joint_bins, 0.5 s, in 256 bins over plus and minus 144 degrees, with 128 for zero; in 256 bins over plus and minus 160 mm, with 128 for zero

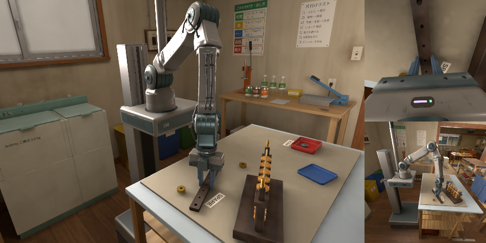R joints 6 50 -17 114 39 21 14, 483 -159 24, 0 0 -100, 93 38 0, 29. Torso joints 598. Base. Camera 901 -669 489, -68 66 -33, 70 71 -4

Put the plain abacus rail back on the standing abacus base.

126 125 125 128 126 131 130 27 128 128 128 128
